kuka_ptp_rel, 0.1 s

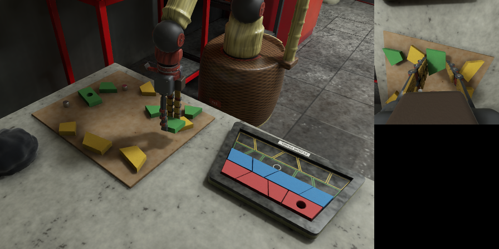R joints -8 13 31 93 0 42 -98, 579 79 90, 1 0 -100, 96 29 1, 50. Torso joints 107. Base. Camera 1138 609 709, -60 -49 -64, -65 76 2

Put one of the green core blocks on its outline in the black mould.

PTP_REL {A1 -2.60, A2 -0.56, A3 0.03, A4 0.37, A5 -0.48, A6 -0.11, A7 3.76}
GRIP(44.5)
